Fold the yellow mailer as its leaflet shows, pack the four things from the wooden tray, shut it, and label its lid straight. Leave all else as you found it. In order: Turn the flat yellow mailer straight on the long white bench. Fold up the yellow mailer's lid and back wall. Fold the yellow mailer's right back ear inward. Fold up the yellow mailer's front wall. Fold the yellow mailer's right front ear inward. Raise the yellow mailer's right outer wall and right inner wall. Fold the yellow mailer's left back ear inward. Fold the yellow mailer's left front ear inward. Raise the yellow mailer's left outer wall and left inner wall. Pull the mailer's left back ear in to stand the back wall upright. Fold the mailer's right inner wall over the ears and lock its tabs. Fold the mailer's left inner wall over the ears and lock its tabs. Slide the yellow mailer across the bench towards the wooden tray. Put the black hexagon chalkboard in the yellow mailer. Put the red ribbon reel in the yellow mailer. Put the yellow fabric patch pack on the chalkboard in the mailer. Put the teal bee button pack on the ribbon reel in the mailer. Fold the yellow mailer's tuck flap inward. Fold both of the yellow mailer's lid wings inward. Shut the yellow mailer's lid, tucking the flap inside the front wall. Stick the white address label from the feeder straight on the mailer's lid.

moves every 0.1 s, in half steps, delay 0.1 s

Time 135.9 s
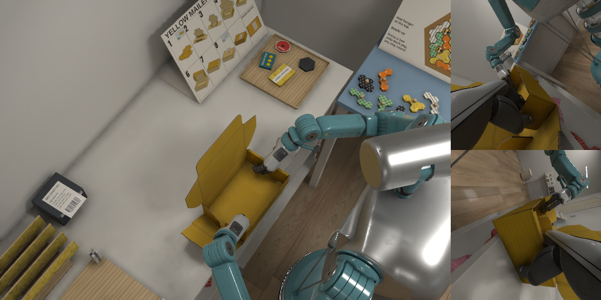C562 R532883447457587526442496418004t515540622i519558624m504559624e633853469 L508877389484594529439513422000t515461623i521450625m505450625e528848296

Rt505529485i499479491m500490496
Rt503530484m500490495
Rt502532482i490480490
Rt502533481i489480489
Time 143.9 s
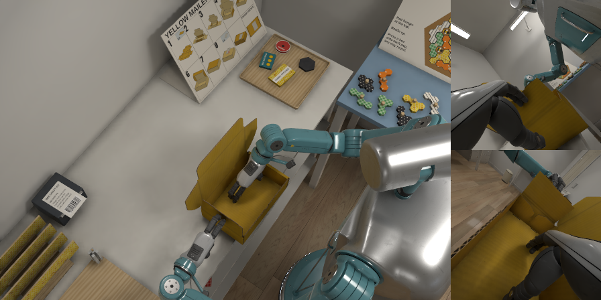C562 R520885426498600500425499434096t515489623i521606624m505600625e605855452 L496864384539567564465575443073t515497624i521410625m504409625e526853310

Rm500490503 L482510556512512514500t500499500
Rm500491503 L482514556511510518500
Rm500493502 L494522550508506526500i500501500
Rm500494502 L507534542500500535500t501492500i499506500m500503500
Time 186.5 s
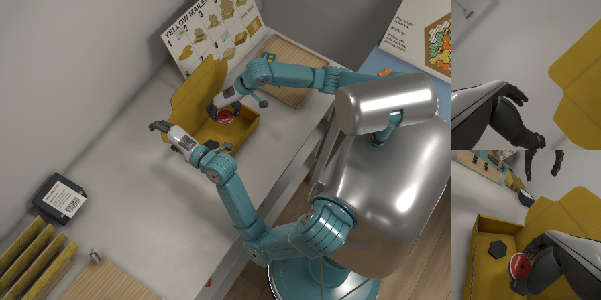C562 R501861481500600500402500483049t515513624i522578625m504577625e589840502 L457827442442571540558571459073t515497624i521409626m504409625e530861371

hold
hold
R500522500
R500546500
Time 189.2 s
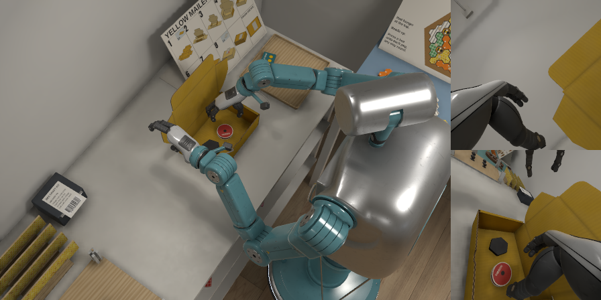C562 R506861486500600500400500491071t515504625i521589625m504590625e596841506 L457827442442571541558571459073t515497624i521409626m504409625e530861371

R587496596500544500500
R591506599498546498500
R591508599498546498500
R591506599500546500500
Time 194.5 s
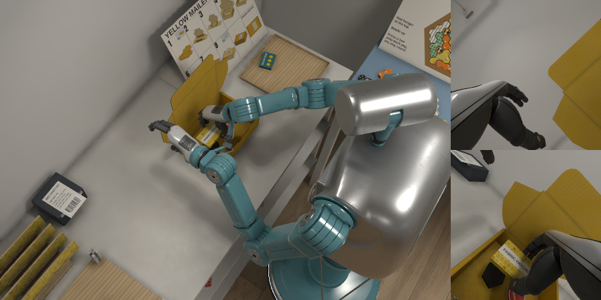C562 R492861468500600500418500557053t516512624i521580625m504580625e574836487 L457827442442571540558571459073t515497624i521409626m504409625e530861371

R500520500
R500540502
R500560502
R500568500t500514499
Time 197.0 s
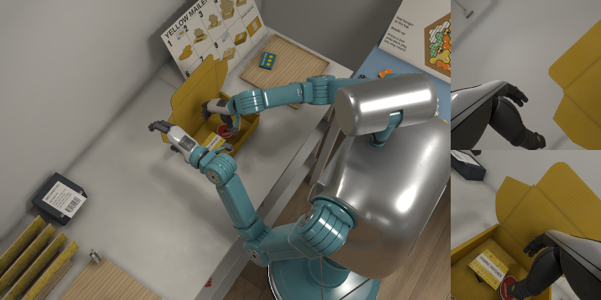C562 R500859480500600500416500554068t515506625i521588625m504589625e582837497 L457827442442571541558571459073t515497624i521409626m504409625e530861371

R582498617500488498500t500506500i500495500m500497500e600496590
R582502615500488498500t500501500i500499500m500499500e607496577
R580500615500488500500t500505500i500497500m500498500
R578502617500488500500t499500500i500499500m500498500
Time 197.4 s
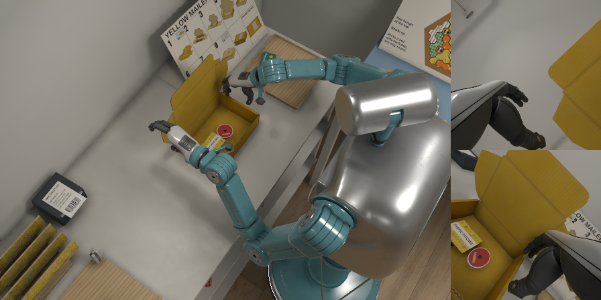C562 R517858504500600500411500546063t515509625i521586625m504587625e604836514 L457827442442571541558571459073t515497624i521409626m504409625e530861371

R575502618500488498500t500502500i500498500m500499500
R569504621500488498500t500507500i500495500m500497500
R564506624500488500500t500502500i500498500m500496500
R558510627498488500500t500503500i500498500m500498500
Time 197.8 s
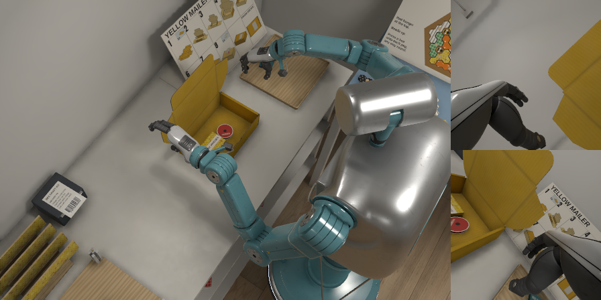C562 R532859530500600500407500537054t515514625i521581625m504584625e624831523 L457827442442571541558571459073t515497624i521409626m504409625e530861371

R554512627500488500500t500499500m500498500
R547522618500488500500m500498500
R540534598500490500500
R525548559
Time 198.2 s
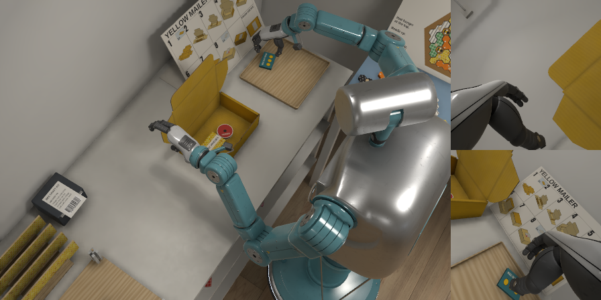C562 R542864554500600499404500529054t515513625i521581625m504582625e632826525 L457827442442571541558571459073t515497624i521409626m504409625e530861371

R508554522
R502538502
R500514500
hold
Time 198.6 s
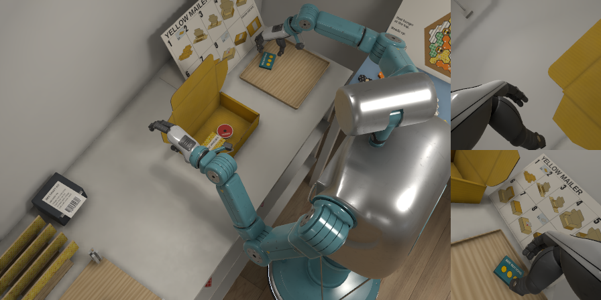C562 R543871557500600499404500529054t515513625i521581625m504581625e632828524 L457827442442571540558571459073t515497624i521409626m504409625e530861371

hold
R497514491t500497500i500502500m500502500
R497532483500502500500i500503500m500503500
R497546483500504500500t500496500i500504500m500504500
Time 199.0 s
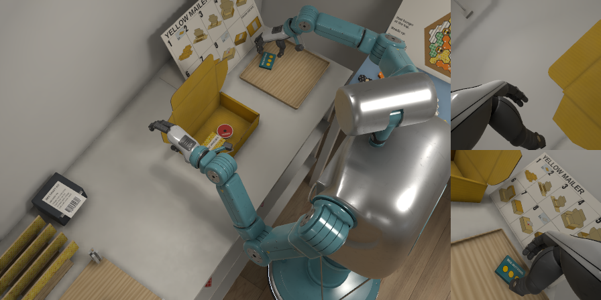C562 R543873556500600500404500529056t515512625i521582625m504582625e632828524 L457827442442571540558571459073t515497624i521409626m504409625e530861371

R498552488
R499548494
R500538498t500503500i500497500m500497500
R500520500t500509500i500491500m500491500
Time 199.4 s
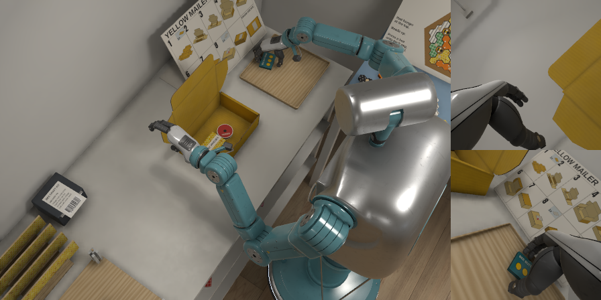C562 R542884554500600499405500531061t515509625i521585625m504585625e632833521 L457827442442571540558571459073t515497624i521409626m504409625e530861371

Rt500511500i500488500m500488500
R500502500t500511500i500488500m500488500
R500496500t500510500i500495500m500495500
R500468500t500502499i500499499m500500499
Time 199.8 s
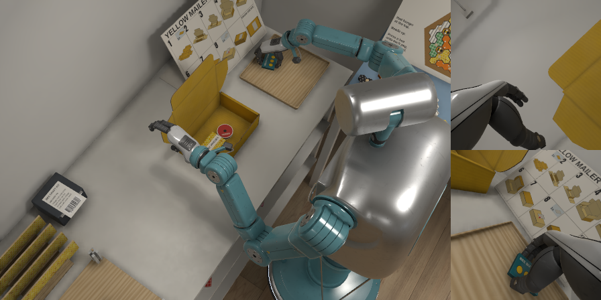C562 R542884554500600500405500531044t515515625i521574626m504575626e632833521 L457827442442571540558571459073t515497624i521409626m504409625e530861371

R498430498t501507499i500496499m500499499
R494394489500502500500t501512497i500492498m500496498
R484384473t501513498e494460521
R464408437t500514498i500490499m500494499
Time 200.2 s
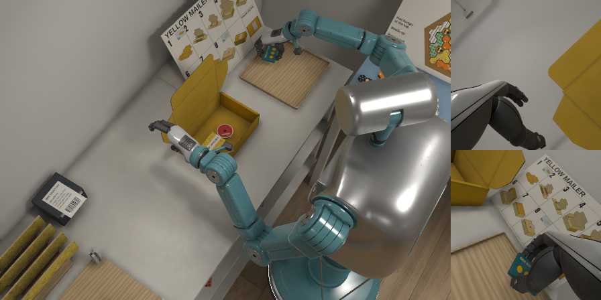C562 R541865551500600500405500532043t515517624i521574625m504575625e632827525 L457827442442571541558571459073t515497624i521409626m504409625e530861371

R446448402
R433480381500502500500
R432498377t501514498
R430504375
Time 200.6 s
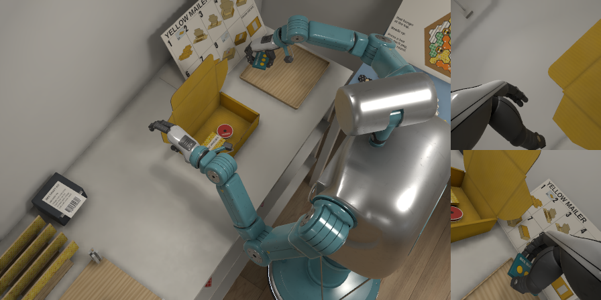C562 R528859528500600500405500533043t515516624i521574626m504575625e621830523 L457827442442571540558571459073t515497624i521409626m504409625e530861371

R430506375
R430504375
R432506377500502500500
R437506384
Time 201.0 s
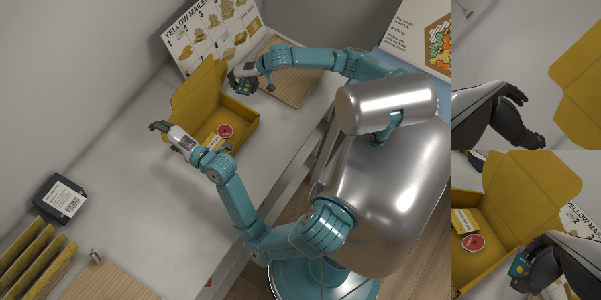C562 R513860502500600500406500533043t515516624i521574626m504575625e602836514 L457827442442571540558571459073t515497624i521409626m504409625e530861371

R441506393
R452502411e436502457
R465502433
R480502464
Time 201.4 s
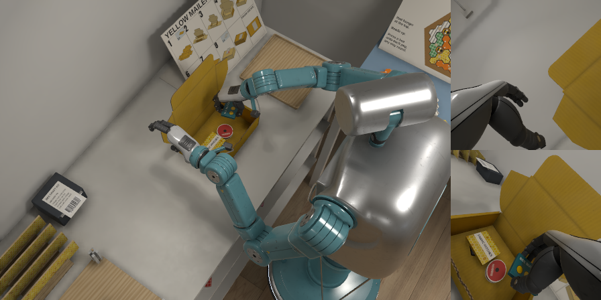C562 R503861482500600500406500534043t515516624i521574626m504575625e588837504 L457827442442571540558571459073t515497624i521409626m504409625e530861371

hold
hold
hold
hold
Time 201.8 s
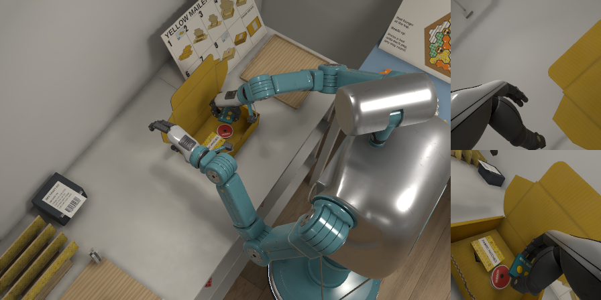C562 R502861481500600500406500534043t515516624i521574626m504575625e587837503 L457827442442571540558571459073t515497624i521409626m504409625e530861371

R500518500500502500500
R500540500
R500560500
R502568500
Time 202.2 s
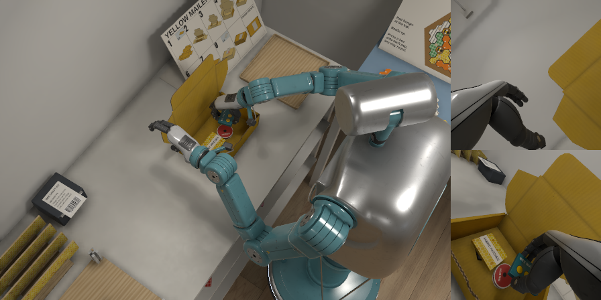C562 R502868481500600500406500534043t515516624i521574626m504575625e589840501 L457827442442571540558571459073t515497624i521409626m504409625e530861371

R502564500
R500558500
R500544500
R500530500t501511499i499494499m501496499
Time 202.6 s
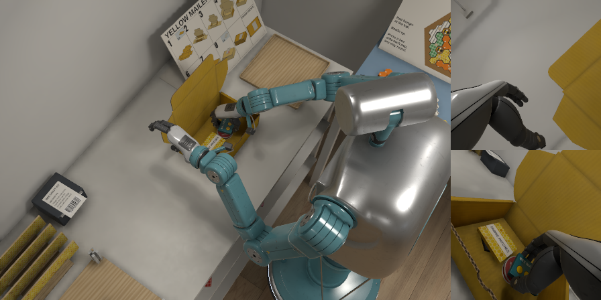C562 R502880481500600500406500534043t515516624i521574626m504575625e592845499 L457827442442571540558571459073t515497624i521409626m504409625e530861371

R500516500t500504500i500498500m500499500
R500506500t500499500i500501500m500501500
Rt500499500m500502500
Rt500499500i500502500m500502500
Rt500498500i500502500m500503500
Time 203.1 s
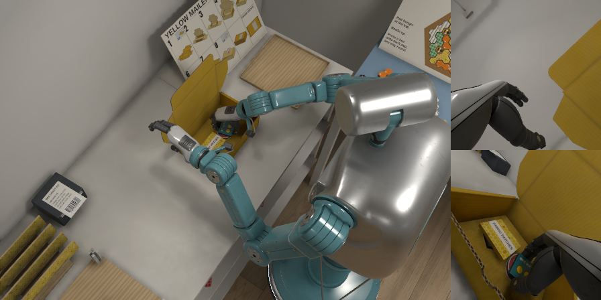C562 R502882481500600500406500534047t515514625i521576626m504577625e593845499 L457827442442571540558571459073t515497624i521409626m504409625e530861371

Rt500495500i500507500m500506500
Rt500493500i500510500m500511500
Rt500496500i500508500m500508500
Rm500503500
R500494500
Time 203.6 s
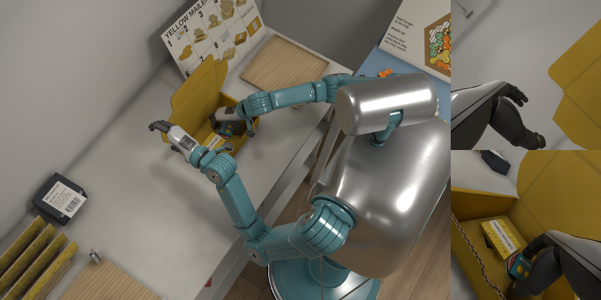C562 R502882481500600500406500534063t515508625i521585626m504586625e593845499 L457827442442571540558571459073t515497624i521409626m504409625e530861371

R500470500
R500438500e485478516
R502408502e478466521
R506392511498502502500t501502500i500499500m500498500e480462523
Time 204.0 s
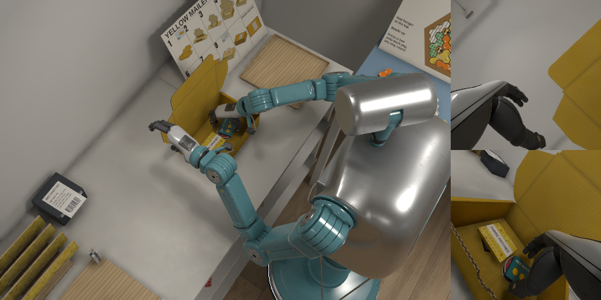C562 R502873481500600500406500534062t515508625i521586626m504585625e590841502 L457827442442571540558571459073t515497624i521409626m504409625e530861371

R524402539482508509500t501503500i499500500m500499500e518476538
R547424571467514515500t501507500i500497500m500498500
R563444596458518519500t500503500m500496500
R567454605456520523500t500504500i500497500m500495500
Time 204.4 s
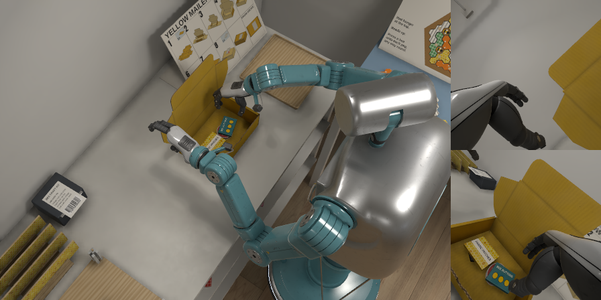C562 R509854491491598485409498541056t516513625i521584626m504584625e601839511 L457827442442571541558571459073t515497624i521409626m504409625e530861371

R565456606451524526500i500496500m500496500
R555454607449526526500i500496500m500497500
R527446604456524521500t500499500i500500499m500499500
R495438599465524514500t500504499i500498499m500498499
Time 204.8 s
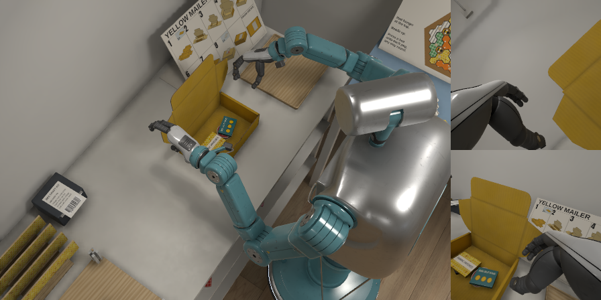C562 R520844512469584455418500557050t516515625i521580626m504579625e619839517 L457827442442571541558571459073t515497624i521409626m504409625e530861371

R468436582472522509500t500501500i500498500m500499500
R451444563477520506500t500504500i500497500m500499500
R447464538486512502500t500499500i500499500
R450484518
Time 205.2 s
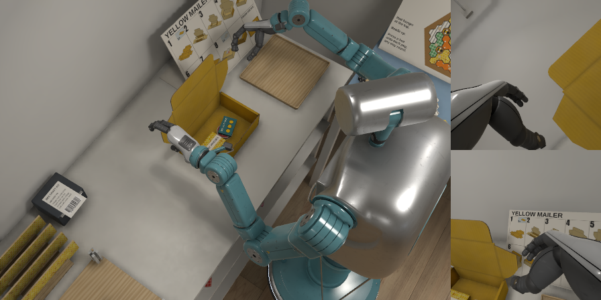C562 R513831528457571445427507567045t516517624i521578625m504578625e609833519 L457827442442571540558571459073t515497624i521409626m504409625e530861371

R469496505
R488500500
hold
hold
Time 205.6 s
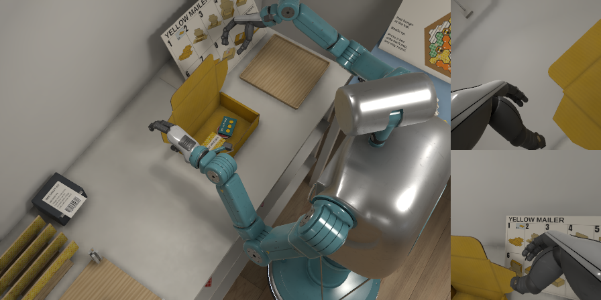C562 R507830529457571445427508568047t515516624i521578625m504578625e605831519 L457827442442571540558571459073t515497624i521409626m504409625e530861371

hold
Le486496485
Le461488457
Le443478440
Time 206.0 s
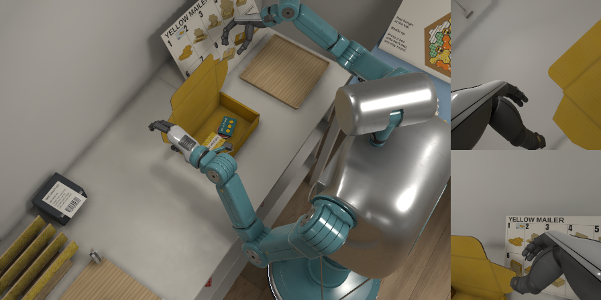C562 R507830529457571445427508568047t515516624i521578625m504578625e606831519 L457827442442571540558571459073t515497624i521409626m504409625e526860367

L500500500e438468435
Le437460439
Le439454441
Le442450448
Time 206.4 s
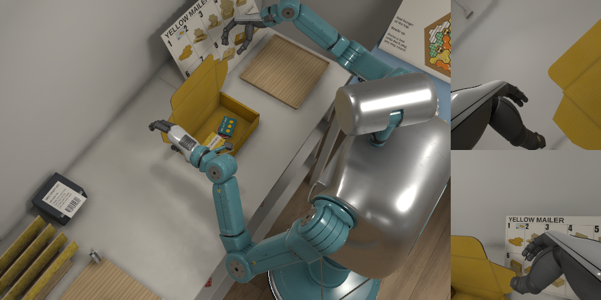C562 R507830529457571445427508568047t515516624i521578625m504578625e606831519 L457827442442571540558571459073t515497624i521409626m504409625e513852354

Le445446452
Le447440456
Le453440464
hold
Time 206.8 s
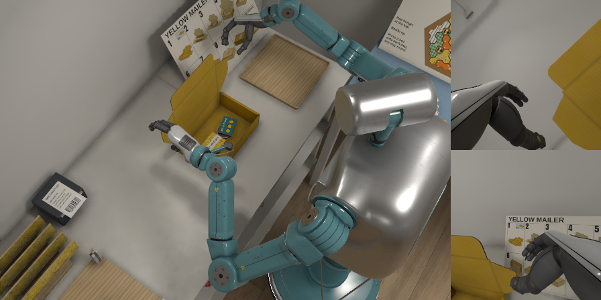C562 R507830529457571445427508568047t515516624i521578625m504578625e606831519 L457827442442571540558571459073t515497624i521409626m504409625e505843347

Le489484492
hold
hold
L500500500
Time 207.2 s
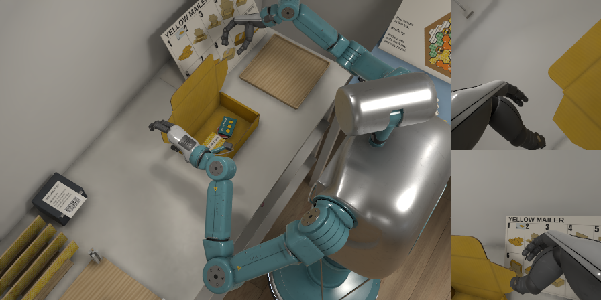C562 R507830529457571445427508568047t515516624i521578625m504578625e606831519 L457827442442571540558571459073t515497624i521409626m504409625e501838344

hold
L506496513502500502500
L513490533503500505500
L522484552505500507500
L527478567507500509500
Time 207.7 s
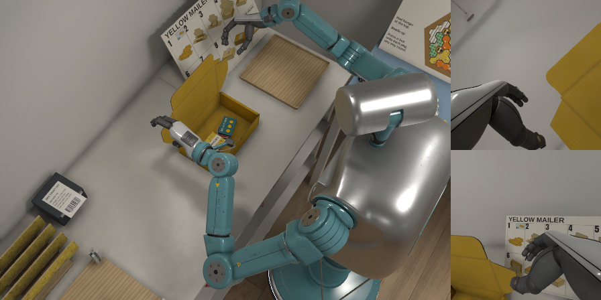C562 R507830529457571445427508568047t515516624i521578625m504578625e606831519 L459825448440568542556573461073t515497624i521409626m504409625e501840351

L532476576508500512500
L531476578508500512500e509510581
L533478581510500512500e511504577
L531482580510500514500t500499500i500501500m500501500
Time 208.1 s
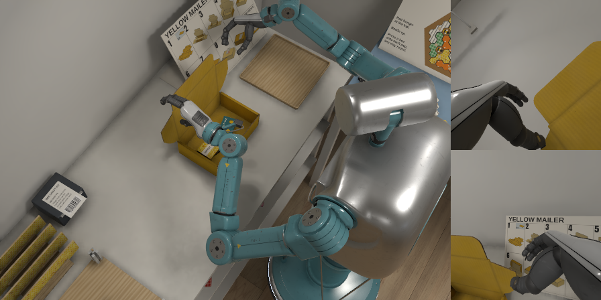C562 R507830529457571445427508568047t515516624i521578625m504578625e606831519 L466820465435560546550580466073t515497624i521409626m504409625e503843368

L529502578508500512500t500497500i500502500
L522528575t500499500i499500500
L513540555505502507500t500495500i500505500m500505500
L507538532507502509500t500489500i500507500m500504500
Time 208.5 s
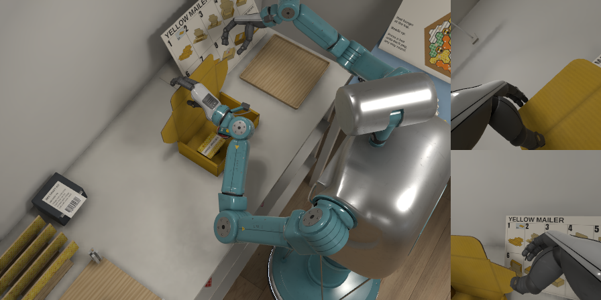C562 R507830529457571445427508568047t515516624i521578625m504578625e606831519 L470823480431554548544584469070t515495624i521411626m504411625e509845380

L507530507513500516500t499500500i501500500m500501500e516518491
L511524494518500525500t500498500i500502500m500504500
L514528490519500530500t500497500i499500500m500509500
L514534490521500530500t500493500i500501500m500511500
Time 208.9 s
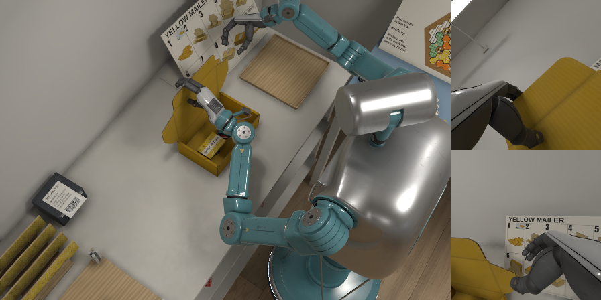C562 R507830529457571445427508568047t515516624i521578625m504578625e606831518 L472827480423536554529593480062t515490625i521409625m504417625e513849378

L511542494520500528500t500489500m500511500
L507548495516500525500t501488499i500514501m500503499
L503550496513500520500t502474494i499527500m500510498
L502538498511500518500t503467489i499534498m500513497
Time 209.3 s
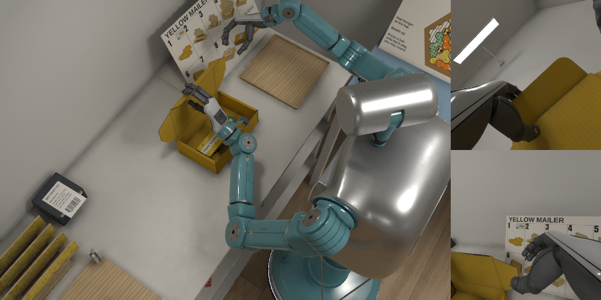C562 R507830529457571445427508568047t515516624i521578625m504578625e606831518 L474833479419514557511599493041t516474623i521414625m504422625e516852376

L502520498508500514500t502479493i500522498m500509498
L500514498t502488495i500514497m500507498
Lt500500501i500509498m500503499
Lt500493498i500518495m500515497
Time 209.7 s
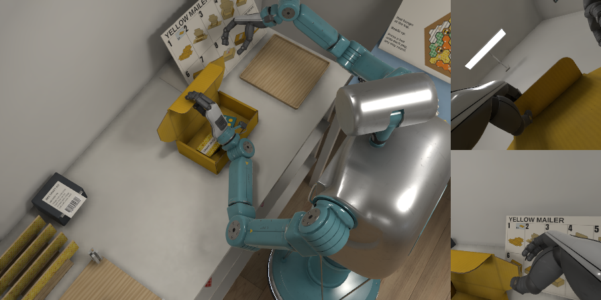C562 R507830529457571445427508568047t515516624i521578625m504578625e606831518 L475835479419506558505600497008t518452616i521430624m504429623e516852377

Lt500497501i500515497m500513499
Lt497524508i500499502m500500503
Lt497529509i500494503
Li500494502m501494502
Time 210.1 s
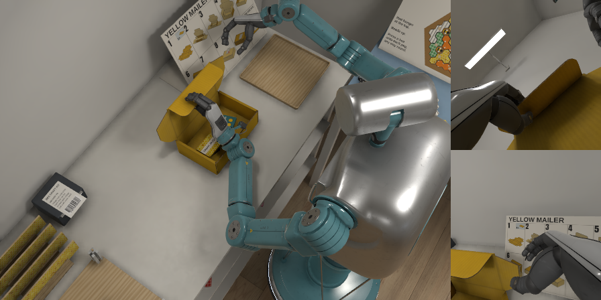C562 R507830529457571445427508568047t515516624i521578625m504578625e606831519 L475835479418506558505600496022t515468623i521431626m504431626e516852377

Lt500509501
Lt501500500
Li500503499m500503499
Lt500499500i500504499m500504499
